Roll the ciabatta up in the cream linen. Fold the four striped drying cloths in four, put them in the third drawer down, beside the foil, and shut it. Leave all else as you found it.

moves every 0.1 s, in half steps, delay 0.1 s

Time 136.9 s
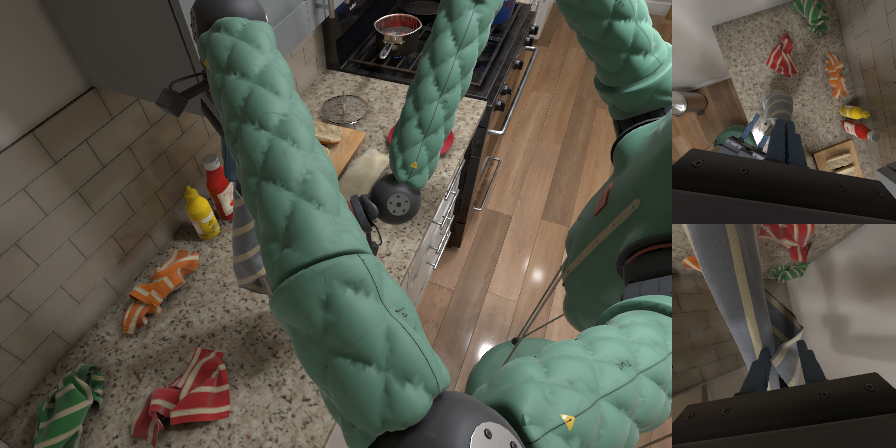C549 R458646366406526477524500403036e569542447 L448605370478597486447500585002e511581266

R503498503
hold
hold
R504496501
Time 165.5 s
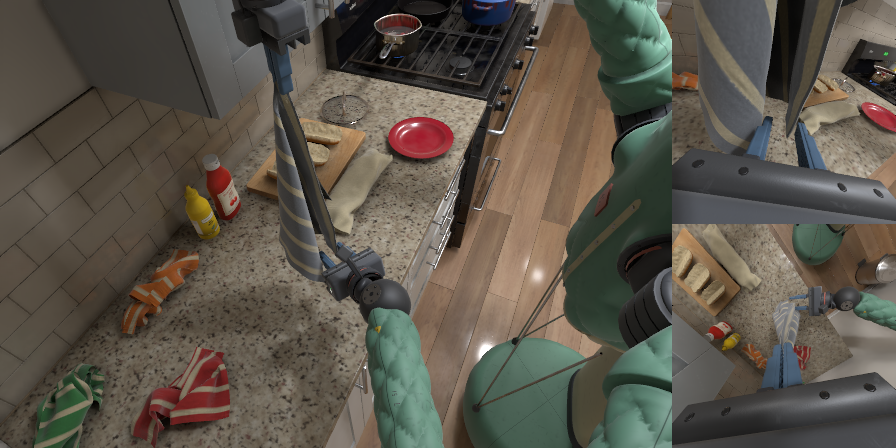C549 R469584392500600501560500420002e578536459 L477680389453535581586500550032e526645222

hold
L504498501
hold
hold
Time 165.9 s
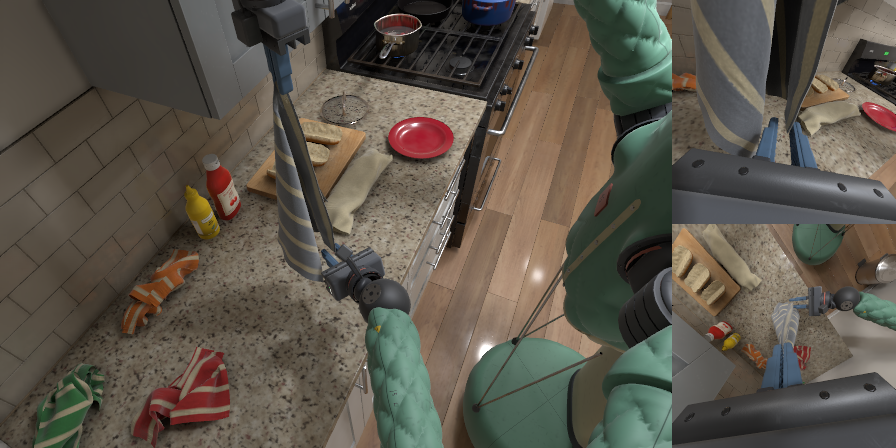C549 R469584392500600501560500420002e578536459 L477680389453535581586500550002e526645222

hold
hold
hold
hold
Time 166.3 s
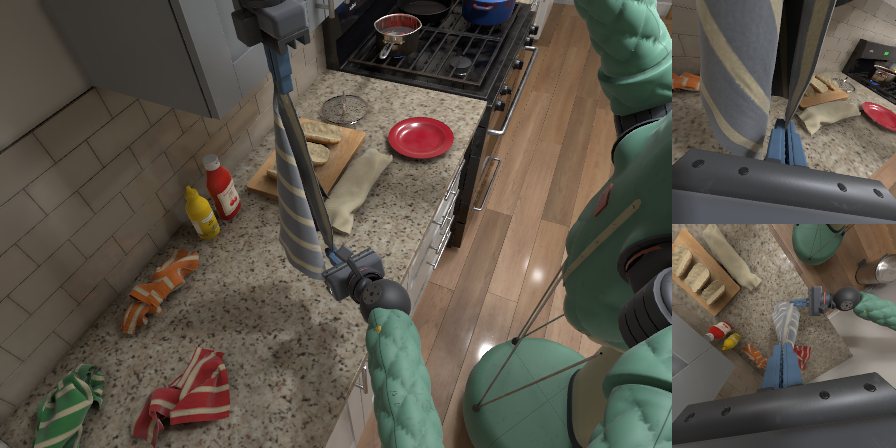C549 R469584392500600501560500420002e578536459 L477680389453535581586500550002e526645222

hold
hold
hold
hold
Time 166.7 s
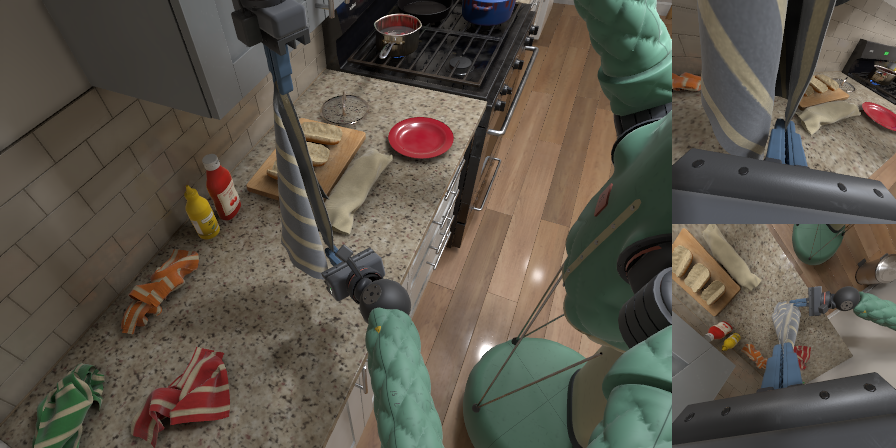C549 R469584392500600501560500420002e578536459 L477680389453535581586500550002e526645222

hold
hold
hold
hold
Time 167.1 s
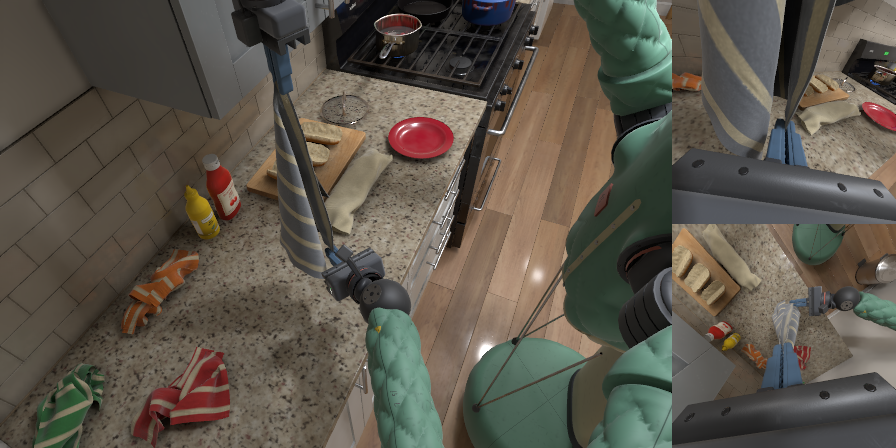C549 R469584392500600501560500420002e578536459 L477680389453535581586500550002e526645222

hold
hold
hold
hold
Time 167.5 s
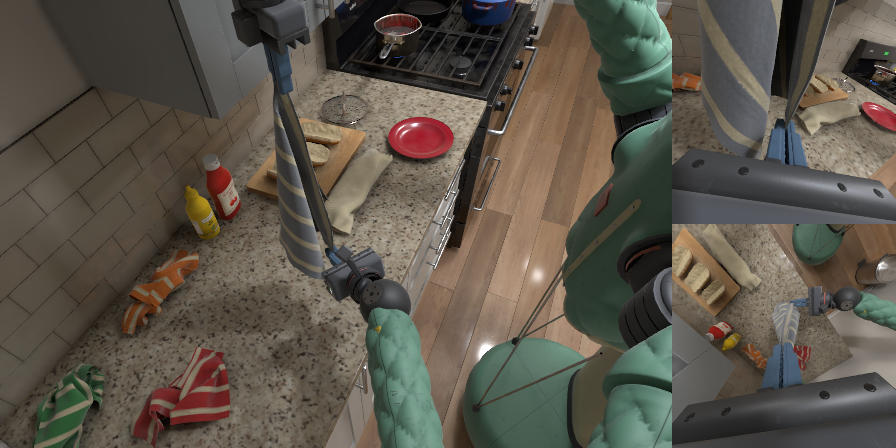C549 R469584392500600501560500420002e578536459 L477680389453535581586500550002e526645222

hold
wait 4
R505500504498506499500 L503492497498502499500
R509504505497512501500 L504488489496506499500
R512506508496520501500 L504482482492508498500
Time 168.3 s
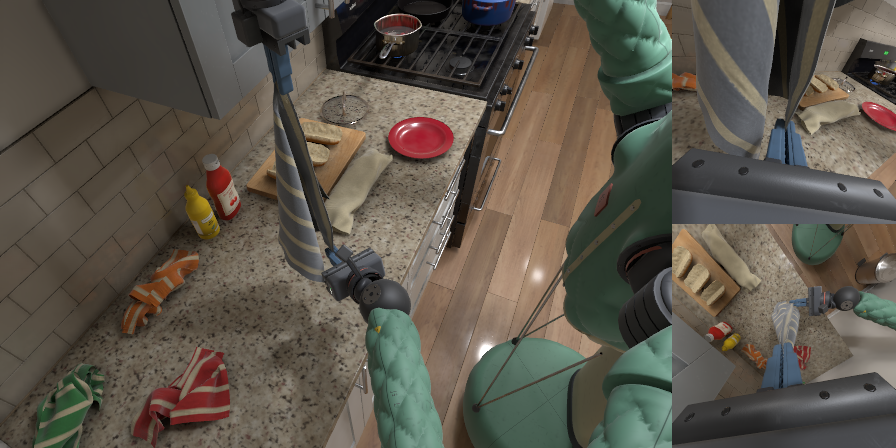C549 R469584393501600500558500419002e579536460 L477680388454536581587500549002e527644221

R513508511496528499500 L504478476489510496500
R515512513496532499500e487510508 L503476472487512496500
R515514511496532501500e483516522 L503476472487512496500
R513514511494532500500 L502474473489512496500
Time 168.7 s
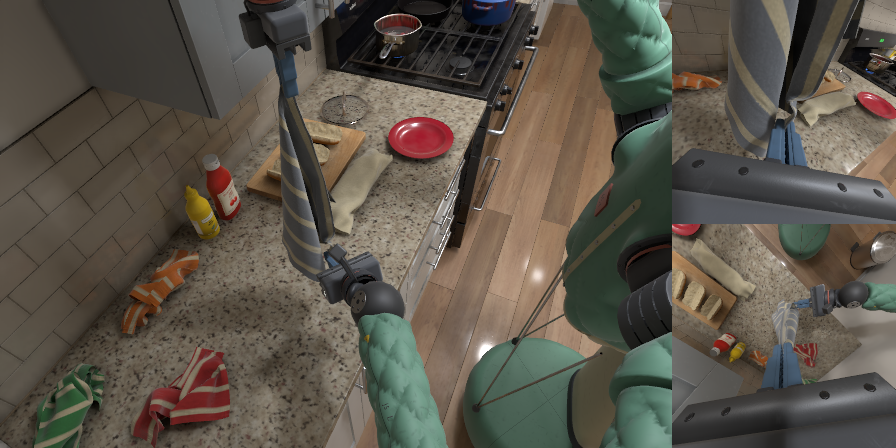C549 R472587394500600497540497408002e581536464 L477675382461543581591502542002e533637217

R513514513494534500500 L503474472487512496500
R515512511496532499500e490508512 L503476472487512496500
R516512509496532499500e483516522 L502476473486512498500
R513514511494532498500 L502476475486512498500
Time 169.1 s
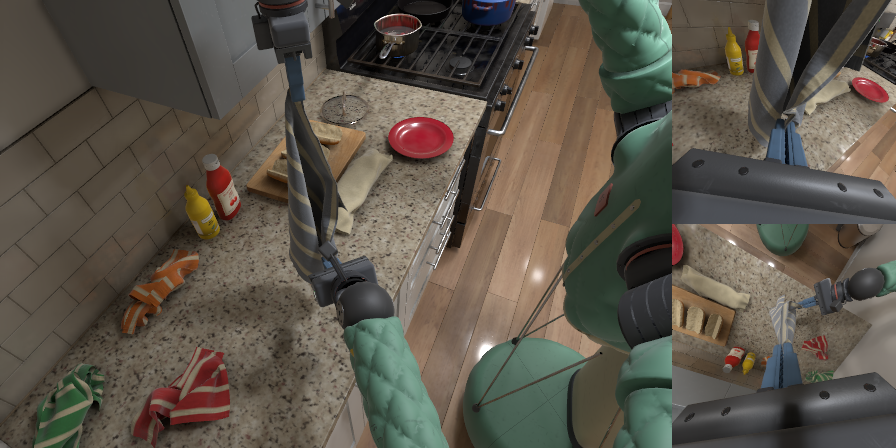C549 R474591396500600494516494402002e583536469 L477670376470552580594503534002e538634214

R513514513494532500500 L502474475489512496500
R515514511496532501500e494506513 L502474473489512496500
R517512512496532501500e488514524 L502474473487512496500
R517512514496534499500e493510517 L500474475487512496500
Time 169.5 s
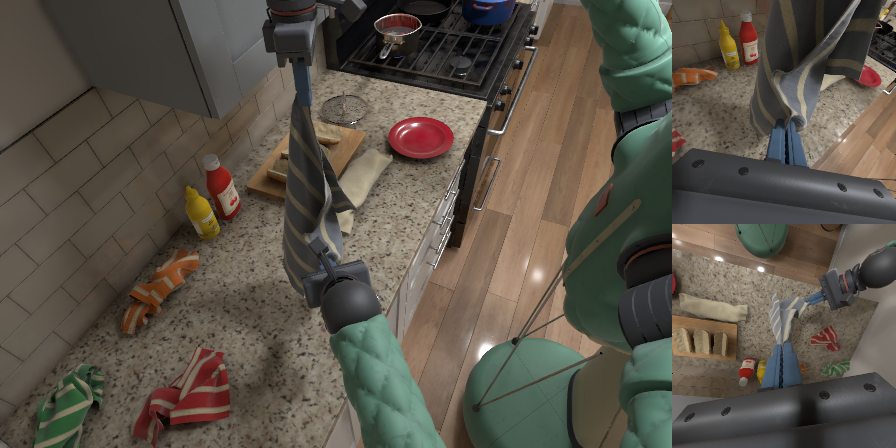C549 R476595398498599490492490401002e586535475 L476665369478560577597503525002e540634213

R515514513494534498500 L499474477487514496500
R515514511494534500500e494506511 L499474477487514496500
R515514511496532501500e489512520 L499474477489512496500e494484506
R515514513496532499500e493510517 L497474476487512496500
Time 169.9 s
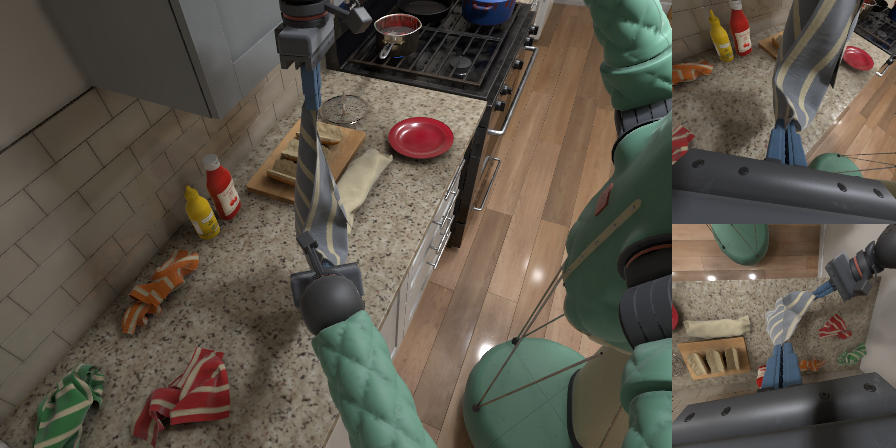C549 R479599401495599487464486408002e589535479 L475660363489568572599502514002e541632213

R515512513496532499500e491510516 L498474479486512498500
R517512512496532501500e491514522 L497474478486512498500
R517514512494532500500 L497474478489512496500
R517514512492532498500 L494474479488512498500
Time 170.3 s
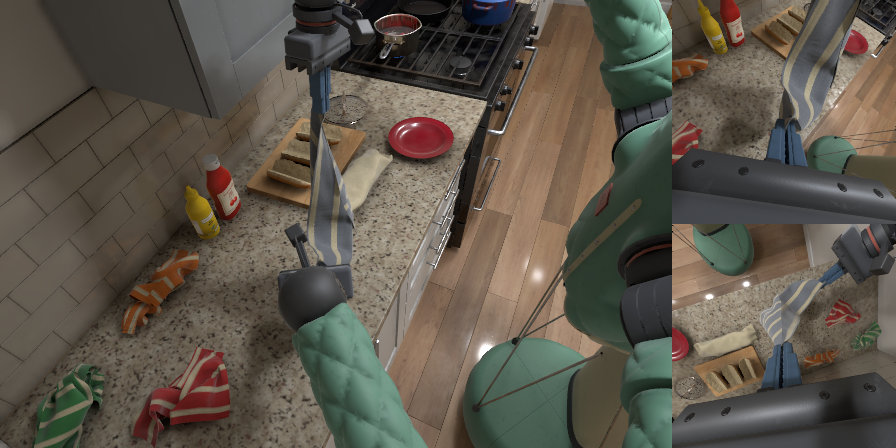C549 R482602403492599485445484418002e591536485 L474655358496575566600501506002e539629214

R517512512493532496500e493508508 L494474479487512500500
R517514512496532494500e483518520 L496474480487512502500
R517516512494532494500 L493474481487512502500
R517514514492532493500 L492474480487512502500
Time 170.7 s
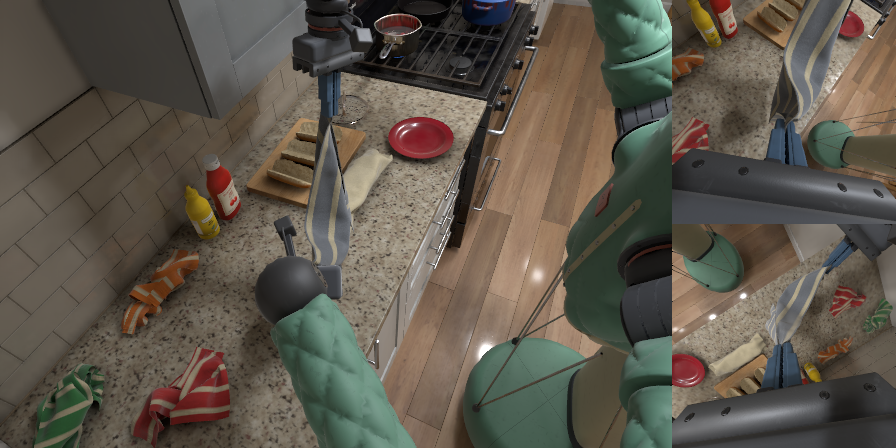C549 R485606405492598483426482435002e593536489 L472650353501580559600501497002e537626216

R517512512494532494500e492508512 L492472480488512505500
R520514511494532494500e484518522 L493472481488512505500
R519514512493530496500e489514520 L493474481487512502500
R519514514491532495500e491514520 L493474483487512502500
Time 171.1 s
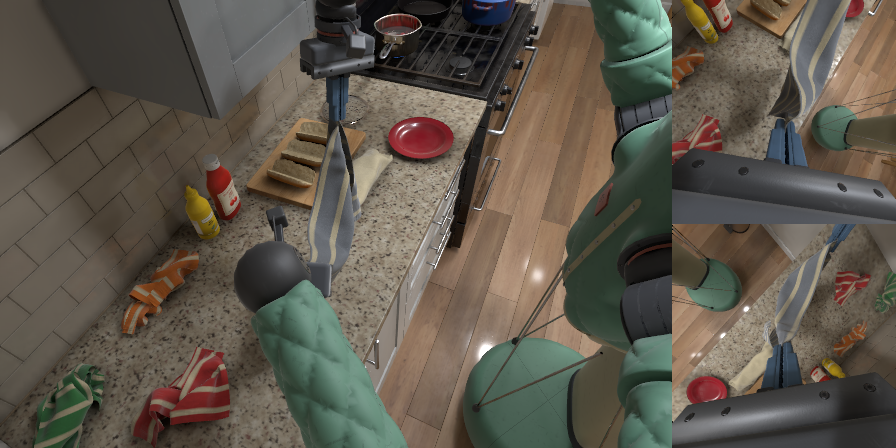C549 R488610407492598479412483455002e596537494 L470645349504586552599502488002e536622218

R517514512492532493500e489518522 L491472482486512504500
R519514512494532494500e491514514 L491472482488512505500
R519514512494532494500e498504506 L491472482489512503500
R520514511494532494500e496506511 L491474482487512502500
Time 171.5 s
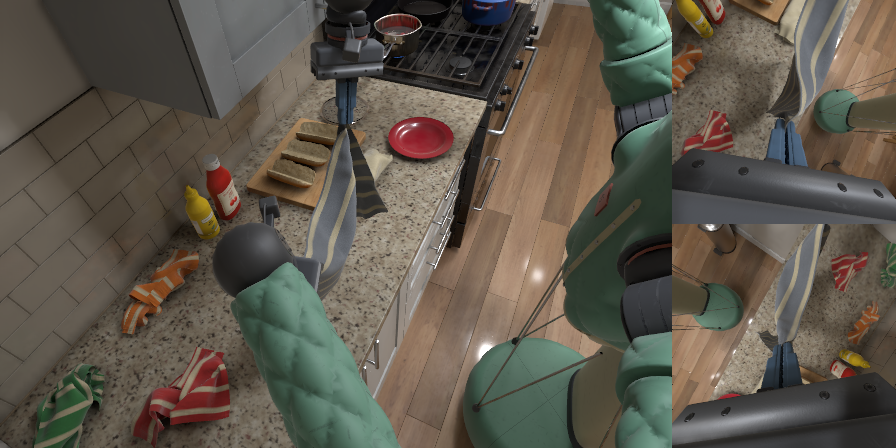C549 R491614410491597476403486482002e598538498 L467639344507591542597503477002e533618221

R518512510494532494500e491516522 L490474484487512502500
R519514514494532494500e494514519 L488472486486512504500
R518514516493530496500e495512517 L488472486488512505500
R519514512493532496500e493516523 L490472486489514503500
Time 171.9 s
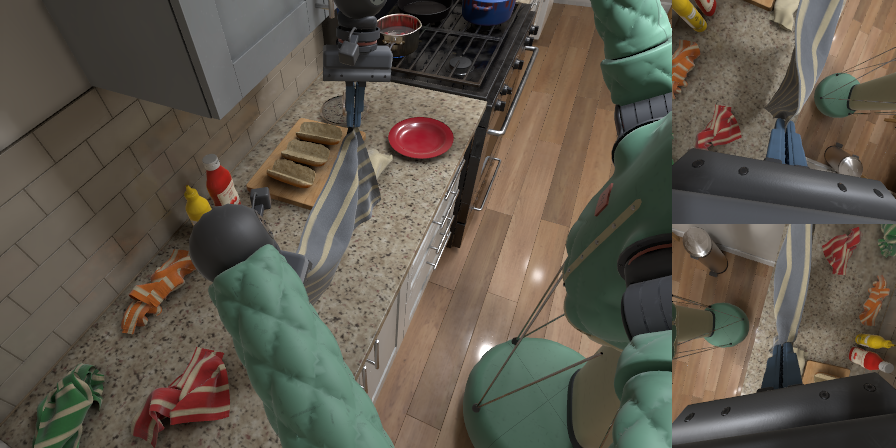C549 R494617412489596474401489503002e601540503 L464634341508594533595503470002e531614224

R519514512492532493500 L490472486487512502500
R519516512492532493500 L488472486487512502500
R519514512494532494500 L488472486488512505500
R521514513494530494500 L487472487488512505500
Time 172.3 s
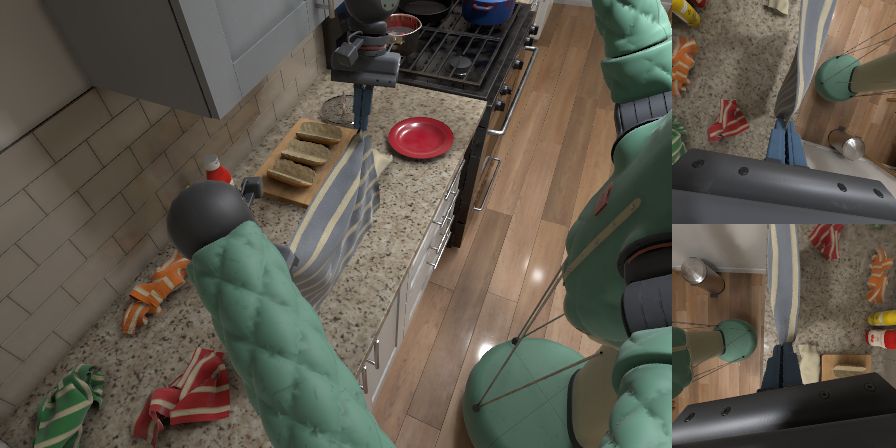C549 R498621415487595471404495528002e605539506 L461629338509597524592501460002e529610227

R519510512493528496500 L488474490489512503500
R515508511495522496500 L492480493491508501500
R510506507497514497500 L497486497493504502500e491484516
R505502504499508497500 L499492497
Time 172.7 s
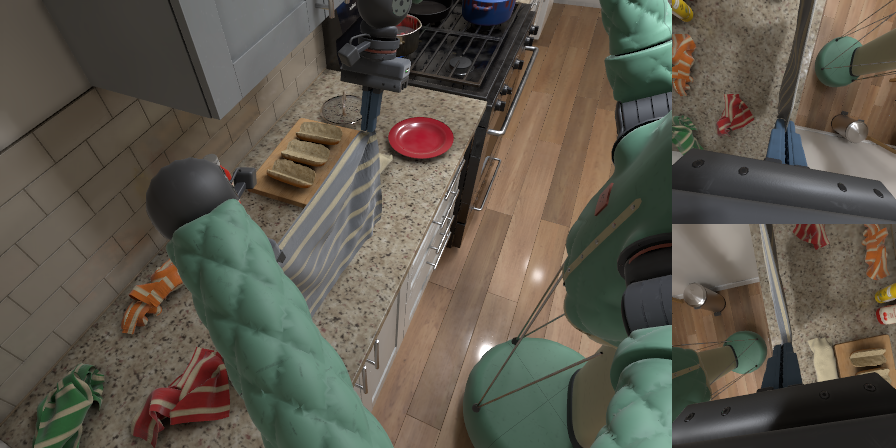C549 R501624417484594470411500545002e609538506 L458625335509598516589500454002e527606230

R504498501 L502494501500502500500
hold
hold
hold
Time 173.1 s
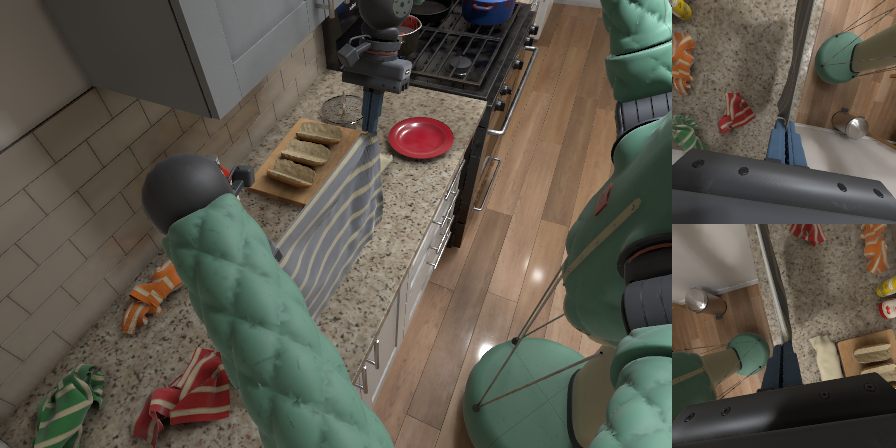C549 R501624417485594470412500547002e609537505 L457624335509598515588499453002e527606231

hold
hold
hold
hold
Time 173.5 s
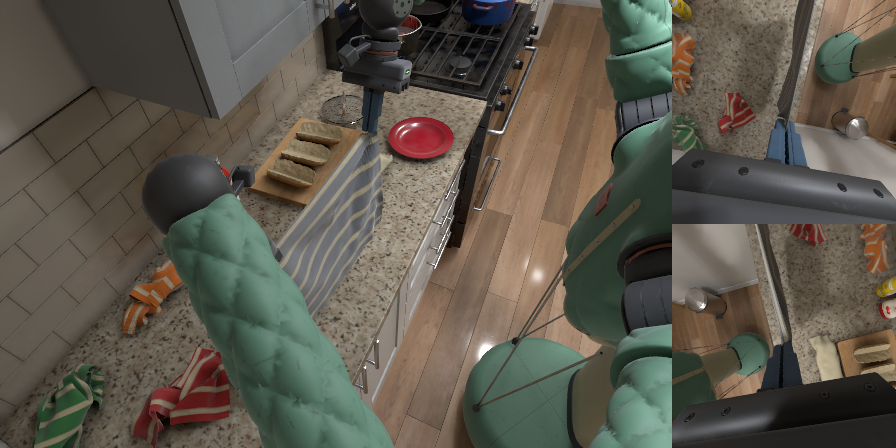C549 R501624417484594470412500547002e609537505 L458624335509598515588499453002e527606231

hold
hold
hold
hold
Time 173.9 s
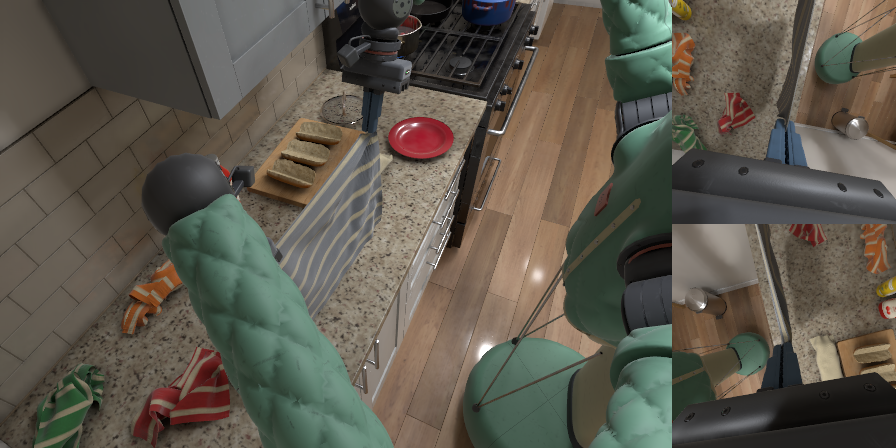C549 R501624417485594470412500547002e609537505 L457624335509598516588499453002e527606231

hold
hold
R511506497 L509504497
R520516492 L518514489
R528526484 L529526482
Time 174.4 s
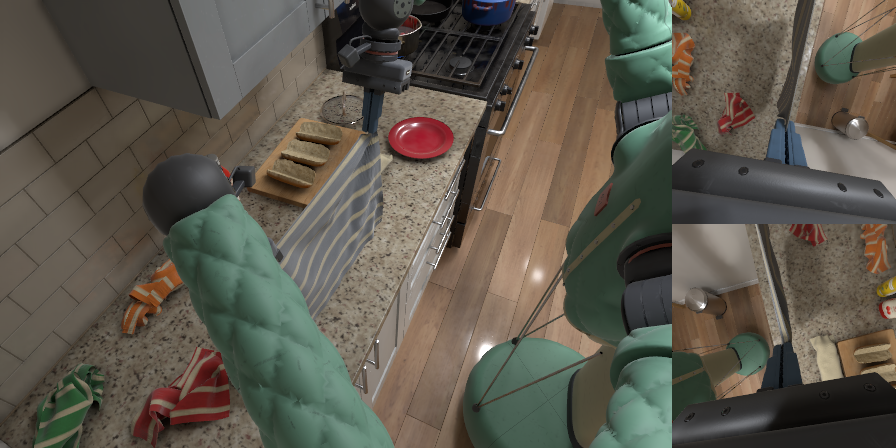C549 R502626416485594470412500547002e609537505 L458626334509598515588499453002e528607229

R534536479 L534536479
R534542479 L534542479
R531546483499500502500 L531544481e516528478
R528548486 L528546486e515526480
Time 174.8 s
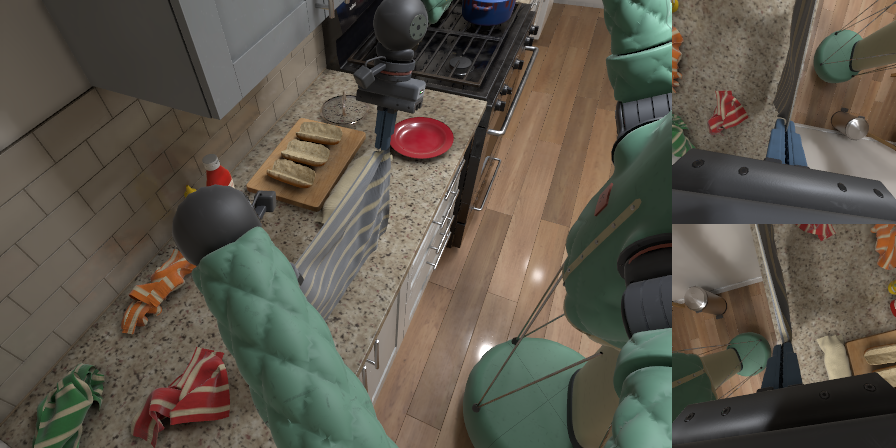C549 R508634411484594470412500547002e609536502 L465635330509598516588500453002e533614222

R523546488 L522544490e511524485
R520546492 L518546491499500502500e511524485
R515546492 L515546492
R512548495 L511548493
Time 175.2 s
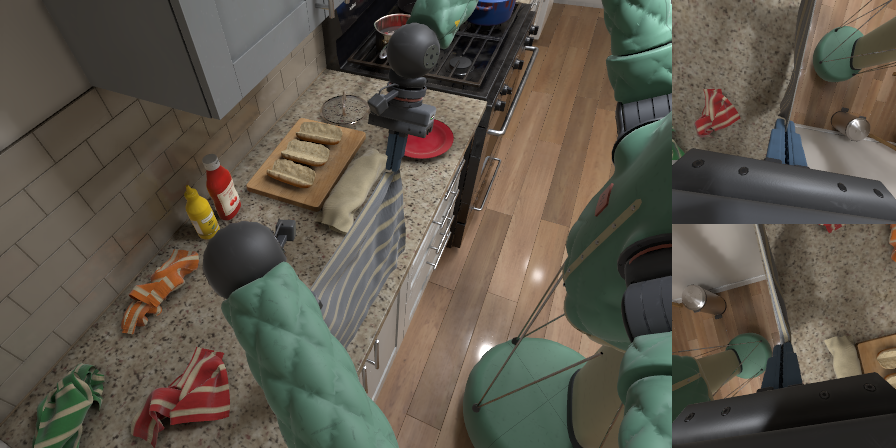C549 R512645409484594470412500547002e606535500 L469645327508598515588500453002e536620218

R509548499 L508546496
R502550501 L504548501
R496550505 L498548506
R493552510 L491550508
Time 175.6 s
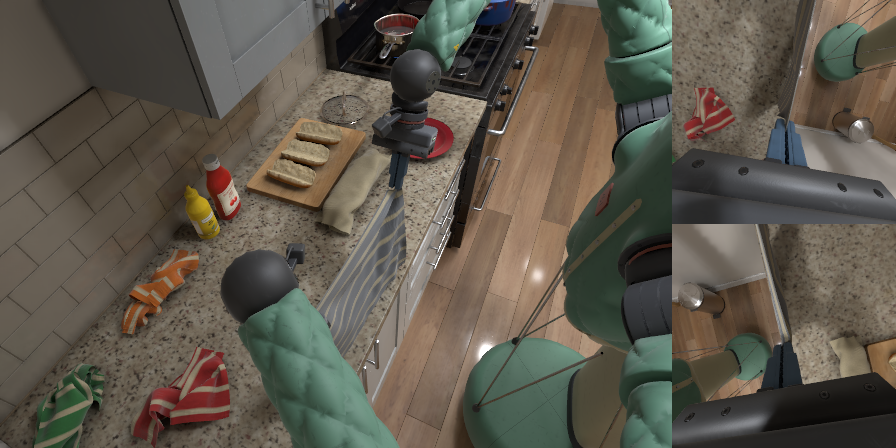C549 R513656408484594470412500547002e600537497 L469657326508598515588500453002e537624217

R486550512 L484550512e484500512
R481546513 L481548513
R481546515 L479542512498500499500
R479542514499500497500 L479540512499500497500
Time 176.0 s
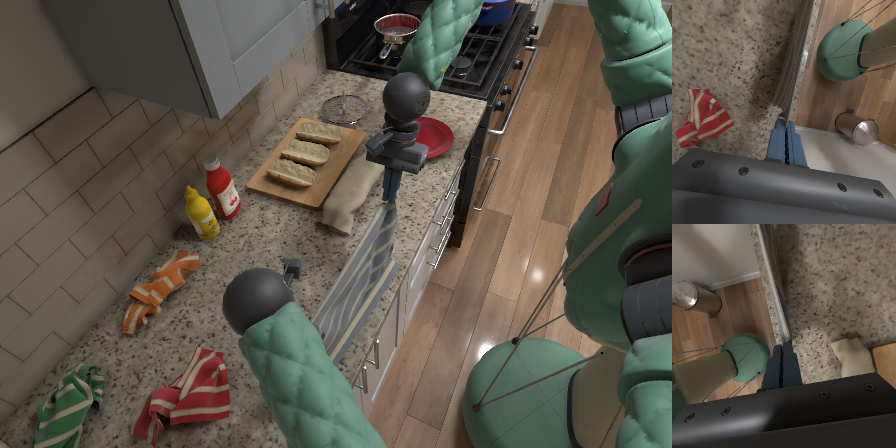C549 R508668410484594470412500547002e592540495 L465668328508598515588500453002e534625219

R476540515 L476538515499500497500
R473538519499500497500e447544515 L471538518499500497500
R471536520499500497500e446548518 L469536519497500497500
R468534521497502497500 L468534521
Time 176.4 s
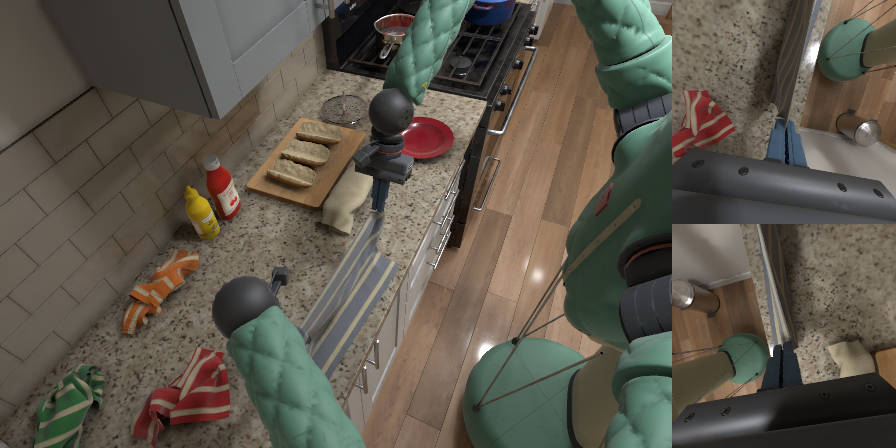C549 R502677413486594469411502546002e583548499 L459678332511598514588497453002e527624224

R466532521499502497500 L466530521499500497500e461488536
R466534521499500497500 L466532521499500497500e457488543
R464532520499500496500 L464530520499500497500
R464532522499500496500 L464530520499502497500
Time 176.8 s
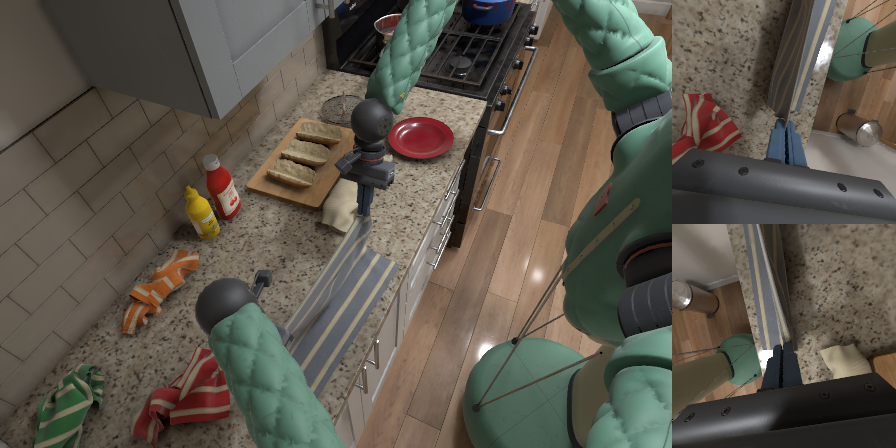C549 R494686418489594467412506547002e575556502 L450686336513598512588494454002e520622231

R464532522499500497500 L464532520497500497500
R467532523497500497500 L466532521497500497500
R468532521497500495500 L468530521497500495500
R468532521497500495500 L468530521497500495500e453500554
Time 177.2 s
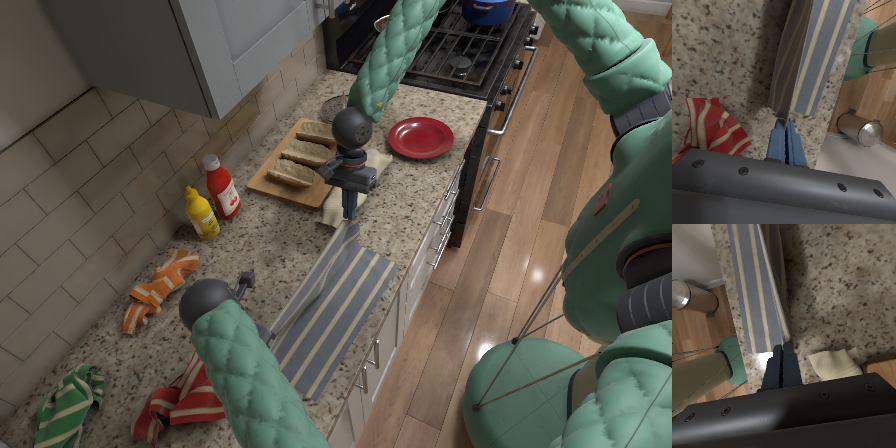C549 R485693422492594466412509546002e568566506 L442694341517598510588490453002e513622239

R466532521496502494500 L467530519496500494500e455498555
R466532521496502494500 L467530519496500494500e454504557
R466530521496500492500 L466530521496500492500e454510559
R464528520496500492500 L464528522498500493500e453512563
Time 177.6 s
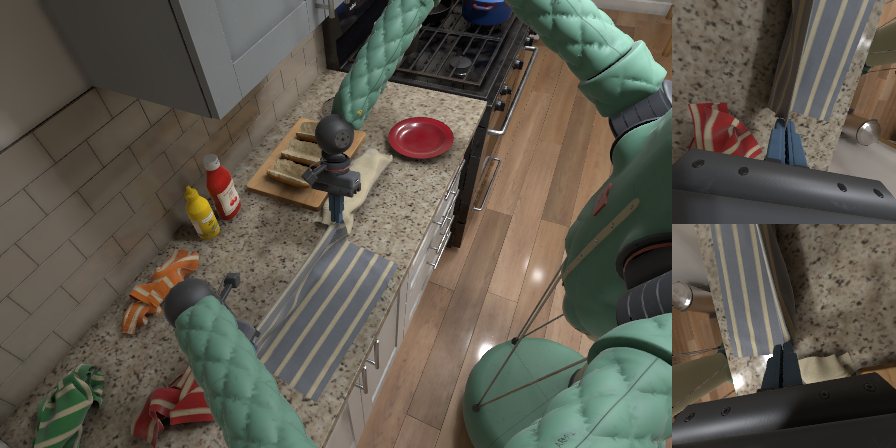C549 R477701427496593463413515546002e562577510 L434701345522597508587484454002e505622249

R464526522498500493500 L464524522497500495500
R464524522497500495500 L464522522497500495500
R464522522497500495500 L462520521497500495500
R461520523497500495500 L461518523497500497500
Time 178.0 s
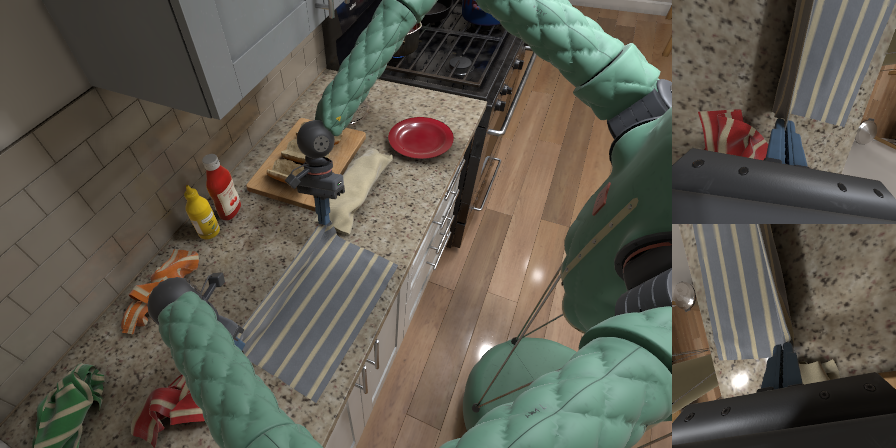C549 R469707431501592461413520546002e556587513 L425708350527596506586479454002e497624259

R459518525497500497500e467576512 L461518523497500497500e458514573
R459516525499502497500e471584520 L459516523497500497500e459514575
R463514524499502497500 L463512524497500497500e462520572
R473508519499500497500 L473506519e468522559
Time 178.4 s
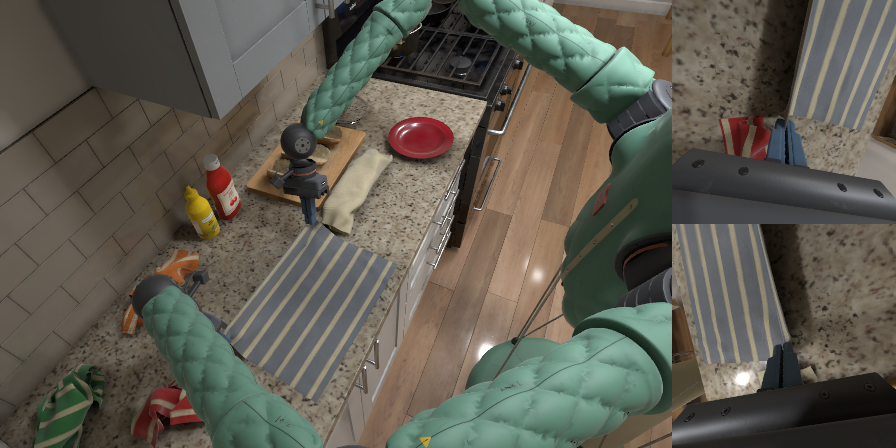C549 R458712437504591459414524546002e552599516 L415713355530595504586475455002e491626271

R482502511 L482502509e475520546
R494498504 L493498502500500500500e480516538
hold
hold
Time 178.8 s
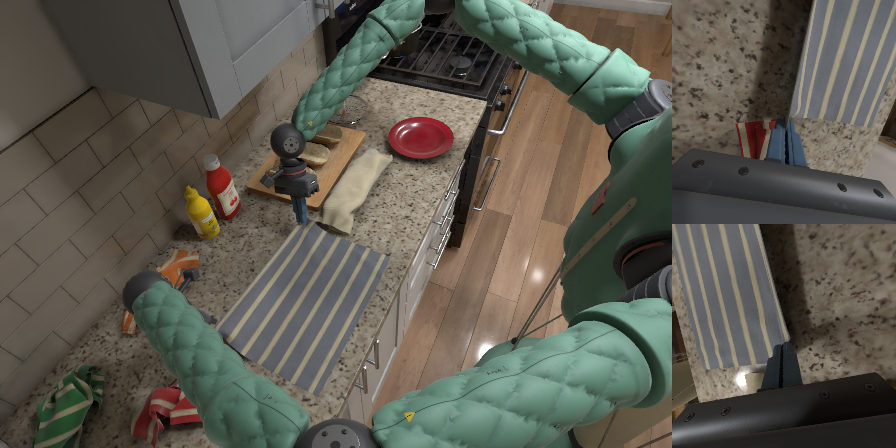C549 R455713438505591459414525545002e551601516 L412713357530595503585474455002e490627274

hold
hold
R501498503
R499498502 L502496501
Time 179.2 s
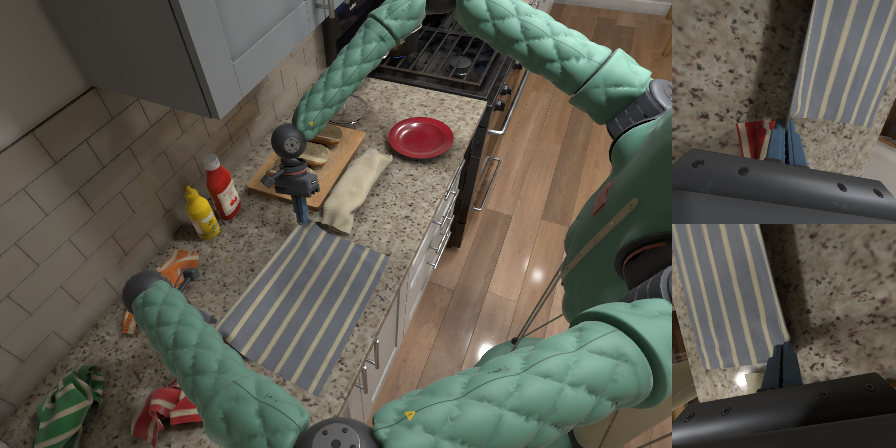C549 R455713439505591459414525545002e551601516 L412713357530595503585474455002e489627274

hold
L502496501
hold
hold
Re487536502
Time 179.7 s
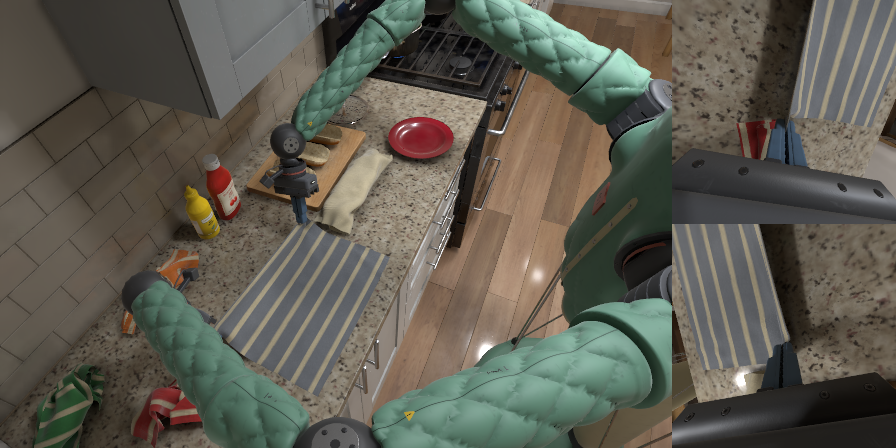C549 R455713439505591459414525545002e551601516 L412713357530595503585474455002e489627274

Re490556518
R504498501498500499500e491570527
Re493578529
Re492578525
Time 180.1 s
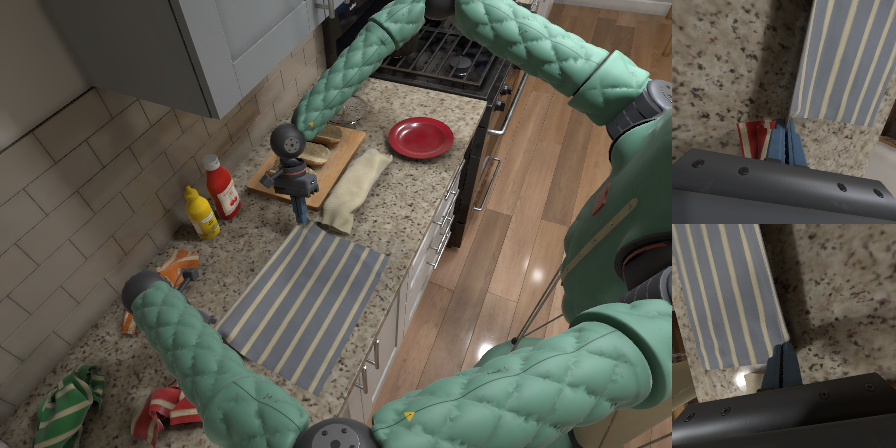C549 R455713438505591459414525545002e552611523 L412713357530595503585474455002e489627274

R502498501e493576521
Re493574517
Re491580514
Re495582515
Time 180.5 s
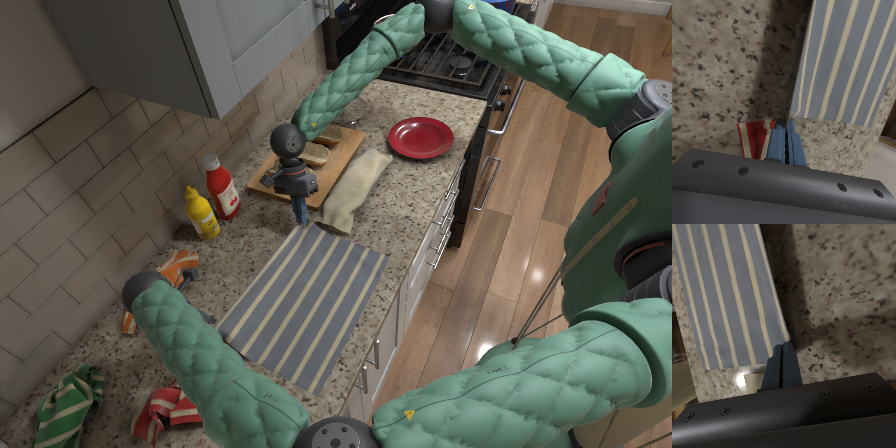C549 R455713438505591459414525545002e553624529 L412713357530595503585474455002e489627274

Re494580511
Re494578506
Re494584504
Re494580500
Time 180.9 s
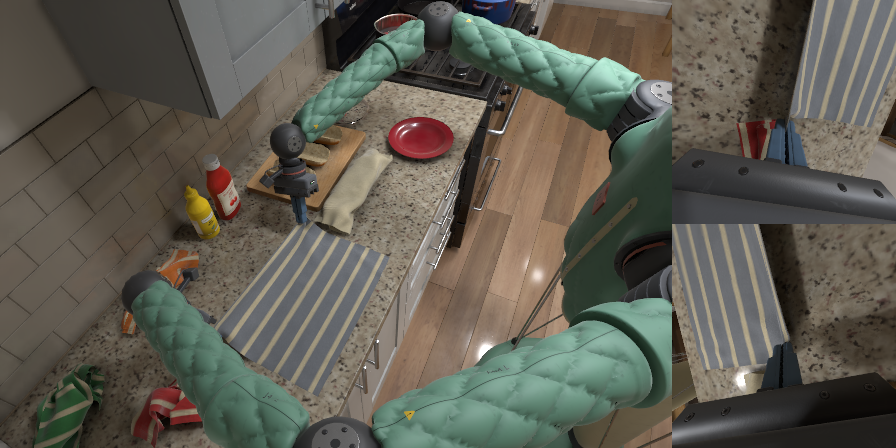C549 R455713439505591459414525545002e555639533 L412713357530595503585474455002e489627274

Re492578498
Re494582494 Le489516522
Re496580492
Re494578487
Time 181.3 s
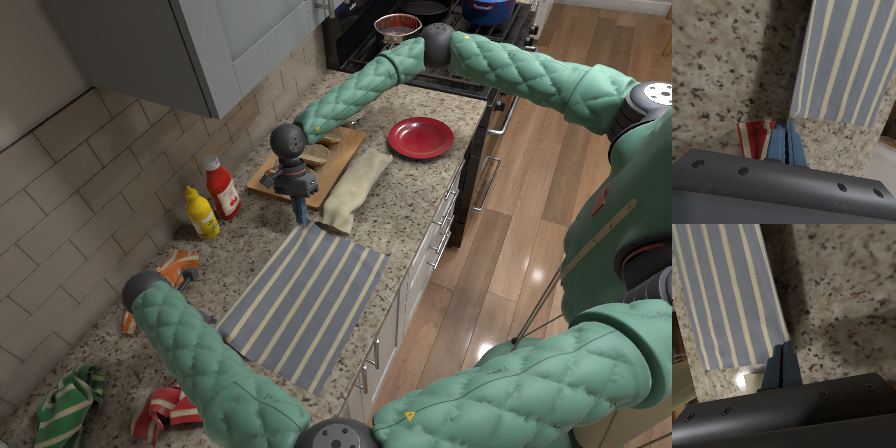C549 R455713439505591459414525545002e556654535 L412713357530595504585474455002e489627274

Re493580483
Re495580482
Re493578477
Re493576475
